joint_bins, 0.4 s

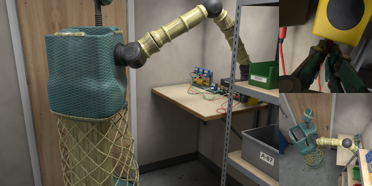R joints 148 48 -37 91 -19 -34 1, 502 -849 40, 4 -1 -100, -68 -73 -1, 10. Torso joints 690. Base. Camera -1251 -855 564, 88 39 -28, 41 -91 -2

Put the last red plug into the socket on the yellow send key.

130 127 126 131 127 136 128 0 128 128 128 128
